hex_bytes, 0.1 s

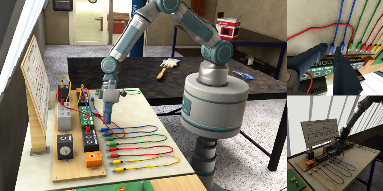R -124 608 1135, -1 92 -39, 20 -38 -91, 23. Base. Camera 655, 3 38 92, 100 -7 0

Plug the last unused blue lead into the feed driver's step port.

7F880585B800800800BEE800800800
